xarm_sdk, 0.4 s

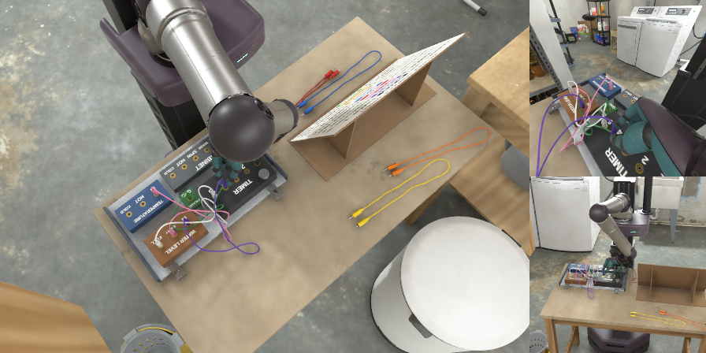R 261 -77 76, 31 -46 -83, -86 -51 -4, 0, tips 13 38 125, 16 58 127, 7 45 63, -10 43 56, -22 42 51. Base. Camera 696 -234 1149, -33 21 -92, 63 77 -5
arm.set_servo_cartesian([261.2, -77.5, 76.4, -177.1, -33.9, -61.2])
arm.set_gripper_position(0)
arm.move_thumb(13.2, 37.5, 124.6)
arm.move_index(16.2, 58.1, 126.8)
arm.move_middle(6.7, 45.1, 62.9)
arm.move_ring(-10.5, 43.4, 56.0)
arm.move_little(-22.0, 41.5, 50.6)
base.move(0.0, 0.0, 0.0)

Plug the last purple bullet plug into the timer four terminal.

arm.set_servo_cartesian([261.9, -79.3, 76.0, -177.1, -33.9, -61.2])
arm.move_thumb(15.1, 47.5, 121.1)
arm.move_index(16.9, 48.1, 123.8)
arm.move_middle(6.7, 45.2, 62.9)
arm.move_ring(-10.7, 43.5, 55.8)
arm.move_little(-21.6, 41.5, 50.5)
base.move(0.1, 0.0, 0.0)
